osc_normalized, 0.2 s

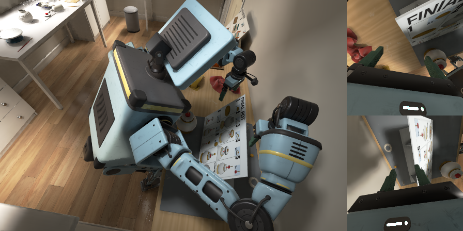R 408 -384 314, 0 0 -100, -82 58 0, 50. L 511 -59 236, -1 1 -100, -95 -32 0, 110. Base. Camera -15 -498 853, 26 53 -81, 93 -37 5

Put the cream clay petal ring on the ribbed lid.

[0.043, -0.063, -0.040, -0.001, -0.001, 0.060, -0.29, 0.000, 0.000, 0.000, 0.000, 0.000, 0.000, -1.00, 0.000, 0.000, 0.000]
